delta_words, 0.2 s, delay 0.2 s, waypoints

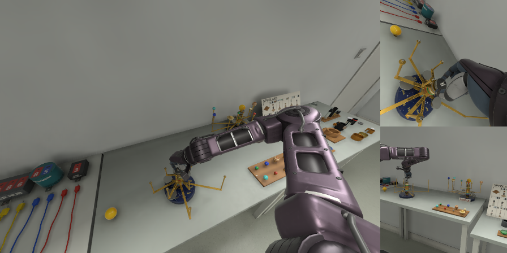R -50 480 304, 1 100 -1, -81 1 59, 12, tips 12 22 104, 13 57 105, 5 37 54, -8 34 49, -18 33 44. Base. Camera 635, 0 63 78, 100 0 0

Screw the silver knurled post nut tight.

R right 0 cw 28 close 12t504516496i503483495m500501498r500500500l500501499 B499501500
